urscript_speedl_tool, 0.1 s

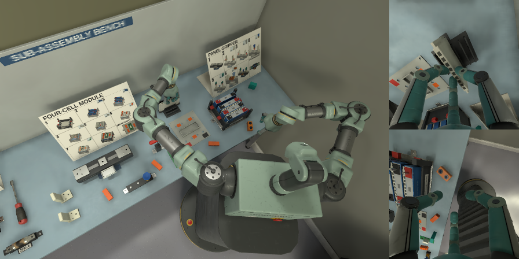R 479 1047 489, -4 98 19, 24 19 -95, 52, tips 0 -34 147, 29 17 146, -29 17 146. L -30 1121 675, 0 100 -1, -52 1 86, 14, tips 0 10 148, 14 -11 147, -14 -11 147. Base. Camera 1218, 9 91 40, 99 -10 0

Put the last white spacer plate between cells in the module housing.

speedl(in_tool([0.000, 0.000, 0.000, 0.00, 0.00, 0.00]), a=5) # right
rq_move(162) # right
set_thumb([0.000, 0.000, 0.000]) # right
set_index([0.000, 0.000, 0.000]) # right
set_middle([0.000, 0.000, 0.000]) # right
speedl(in_tool([0.001, -0.001, -0.111, 0.00, 0.00, 0.00]), a=5) # left
rq_move(254) # left
set_thumb([0.000, 0.000, 0.000]) # left
set_index([0.000, 0.000, 0.000]) # left
set_middle([0.000, 0.000, 0.000]) # left
set_base([0.000, 0.000, 0.00])
